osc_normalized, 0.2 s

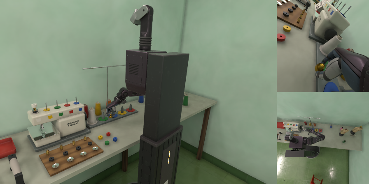R 361 -24 62, -2 4 -100, 58 82 2, 11, tips 13 21 105, 13 53 105, 5 37 54, -8 34 49, -18 34 44. Base. Camera -544 721 625, 62 -72 -30, -75 -67 5

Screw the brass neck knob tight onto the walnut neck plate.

[0.119, -0.218, 0.185, -0.022, -0.023, -0.001, 1.00, 0.000, 0.021, -0.003, 0.001, -0.019, -0.006, 0.000, 0.006, -0.008, 0.000, 0.006, -0.005, -0.002, 0.006, -0.006, 0.000, 0.000, 0.000]
